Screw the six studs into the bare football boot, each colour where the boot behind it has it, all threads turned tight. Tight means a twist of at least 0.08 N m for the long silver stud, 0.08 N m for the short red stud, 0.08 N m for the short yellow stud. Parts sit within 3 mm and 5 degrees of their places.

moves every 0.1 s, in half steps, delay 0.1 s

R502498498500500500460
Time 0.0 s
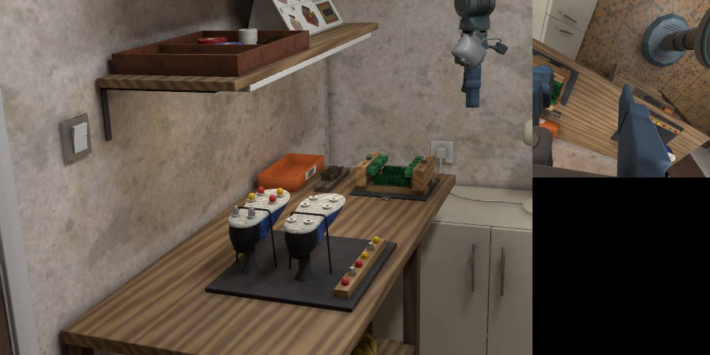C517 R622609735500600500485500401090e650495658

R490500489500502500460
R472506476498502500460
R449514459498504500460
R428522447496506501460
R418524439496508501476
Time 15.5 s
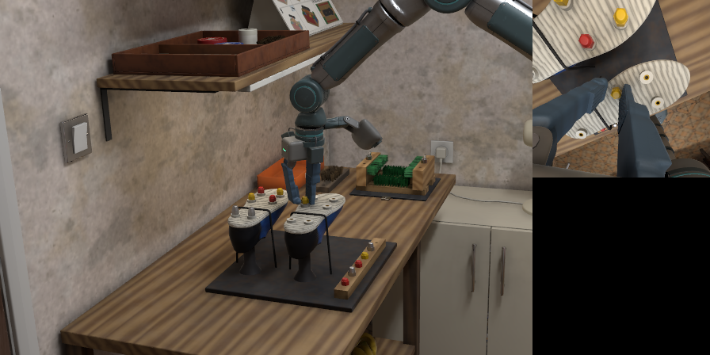C517 R514648679495600507592502538023e589528646

R502500496497518501500
R502500494495540502500
R501500492494564504500
R501500490493590504500
R499500490489608505500
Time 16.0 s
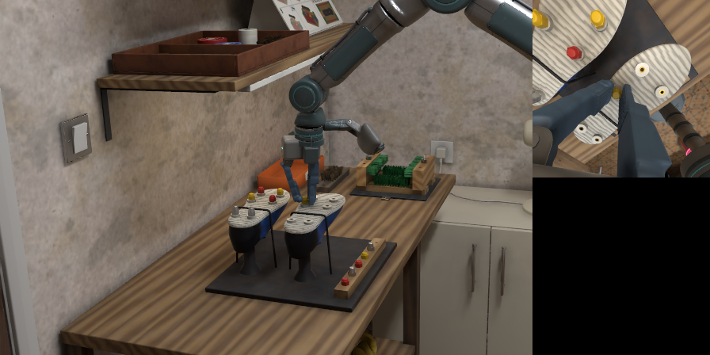C517 R514648679495600505600505502014e588528646

R498500490486616507495
R496500491486620508500
R494500492487620509500
R492500494488618508500
R492500494487618508500
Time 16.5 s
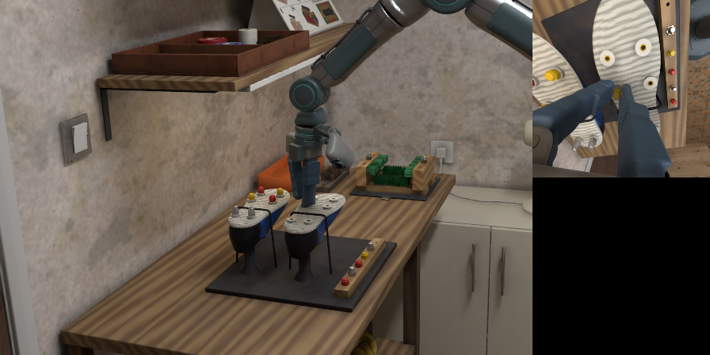C517 R514648677493600500547503412013e589528647

R491500496488618508500
R490500498487618508500
R490500501487618509500
R491500503488618508500
R493498504488618508500
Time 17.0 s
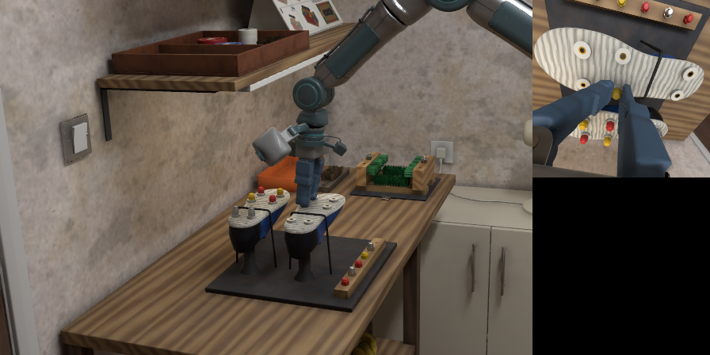C517 R512648677487599500442492419014e589527647

R495498506487618507500
R496500507488618509500
R500500508490618507500
R502500508488618508500
R504500509489620506500
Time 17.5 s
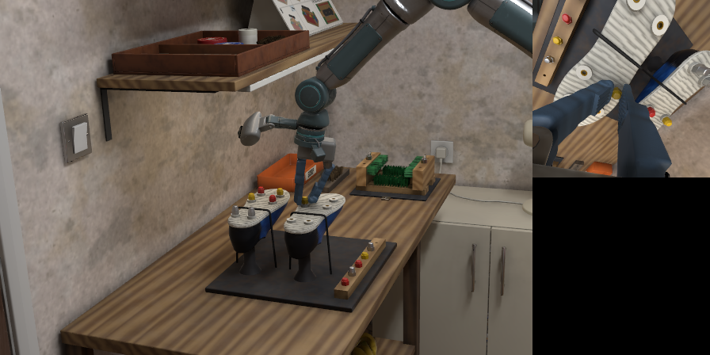C517 R510648679484599505403483516014e590526646

R506500508489620505500
R508500507489618506500
R509500505488618505500
R510502503488618505500
R510502501488610505500
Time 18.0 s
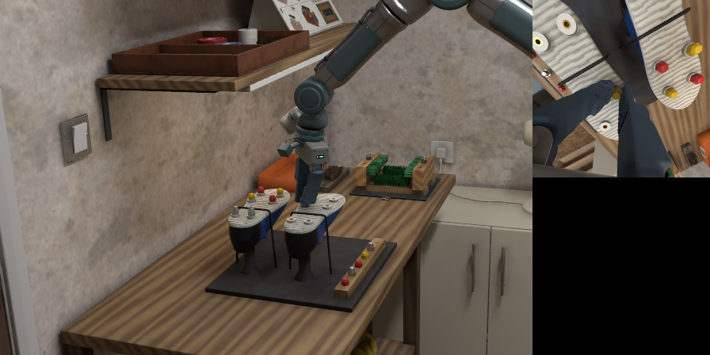C517 R512648680487599510473487595014e589526645

R508502499492570503500
hold
R504500499
hold
R504500499500502500510
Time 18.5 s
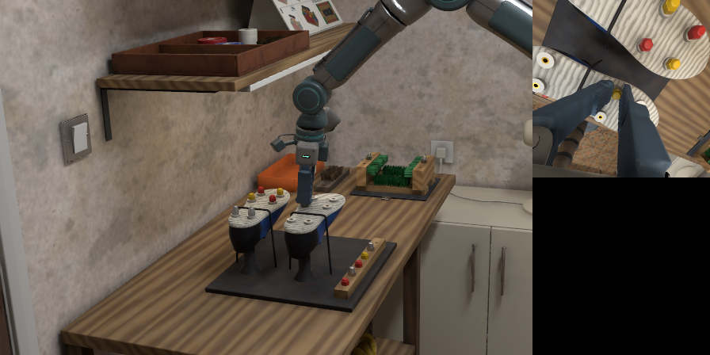C517 R512648681489599510514491599014e589527645

R504498499500502500509
R504496501500498500500
R503492504502484498500
R498486502504464497500
R496484499508430497500
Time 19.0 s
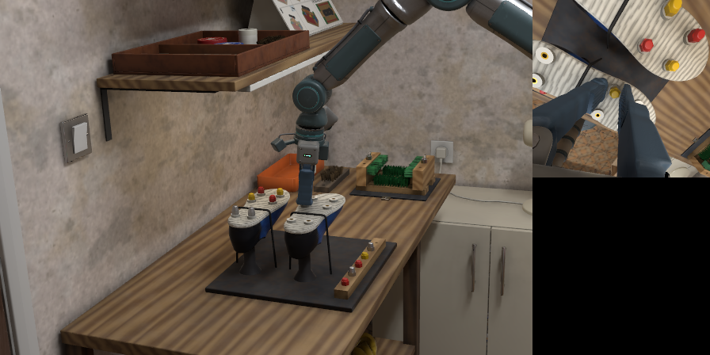C517 R512648681490599510505490599023e589526646

R494484496512400497500
R492488493512386497500
R492494492512382495500
R494498490512384495500
R496498489511384496500
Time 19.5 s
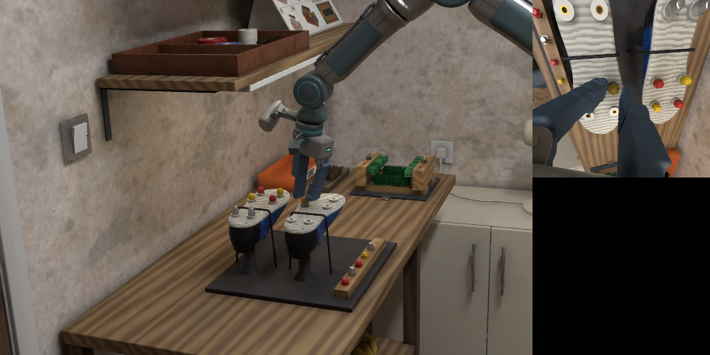C517 R510645680485599508421483559023e590525646

R500498487512382496500
R503496488512382497500
R505498487511384495500
R506498488510384494500
R507498487512384495500
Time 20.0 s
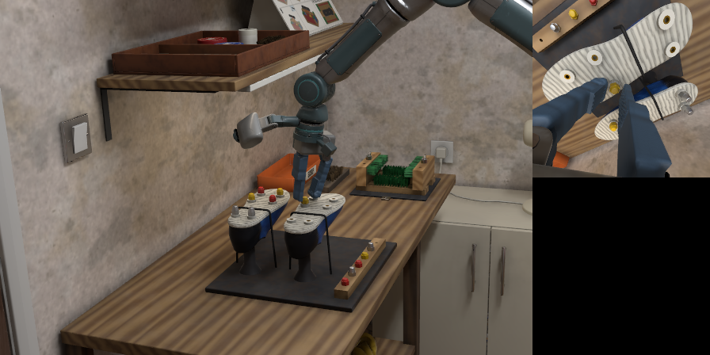C517 R510646677484599502412487453023e591525646

R510498489512384495500
R512498492510382495500
R512498497511382495500
R515498499513384495500
R512498499512384495500
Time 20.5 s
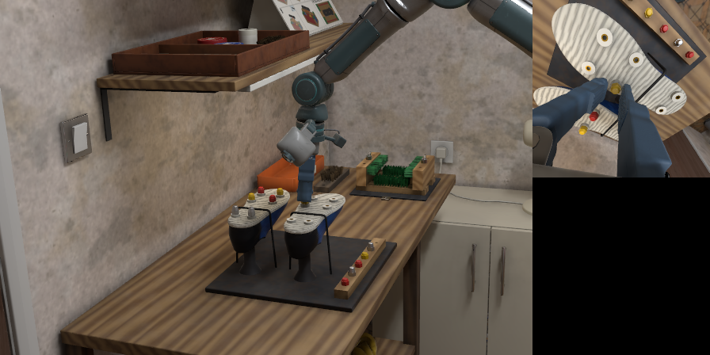C517 R512646676489599499503499400023e590526647

R512498502511384494500
R511498505513384495500
R510496507514384495500
R508496509513384494500
R505502509512384494500
